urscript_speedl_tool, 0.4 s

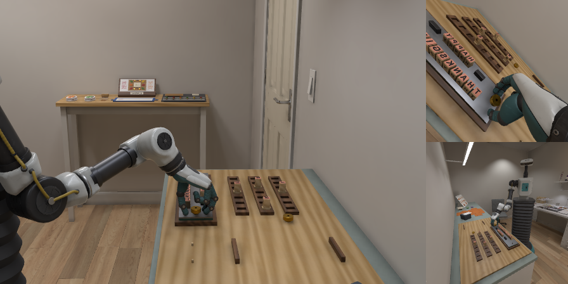R -42 498 1159, 0 100 0, 95 0 30, 38, tips 15 20 124, 24 74 125, 7 73 125, -10 41 63, -22 39 58. Base. Camera 546, 0 26 97, 100 -1 0

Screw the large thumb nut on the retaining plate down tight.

speedl(in_tool([-0.007, 0.006, -0.010, 0.00, 0.00, 0.00]), a=5)
rq_move(154)
set_thumb([0.000, 0.000, 0.000])
set_index([0.000, 0.000, 0.000])
set_middle([-0.002, 0.003, 0.000])
set_ring([0.000, -0.003, 0.005])
set_little([0.000, 0.000, 0.000])
set_base([0.000, 0.000, 0.000])
